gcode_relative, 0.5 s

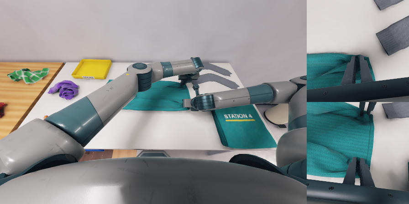R 501 -235 822, 50 0 -86, 0 -100 0, 11. L 692 -237 821, 34 0 -94, 0 -100 0, 11. Base. Head 0 57. Camera 123 -3 1437, 54 0 -84, 0 -100 0

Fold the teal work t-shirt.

T1 G91 G1 X0.0 Y4.0 Z0.0 A0.2 B-0.4 C0.0 S6.0
T2 G91 G1 X-0.4 Y4.0 Z-0.7 A0.1 B-0.2 C-0.1 S5.4
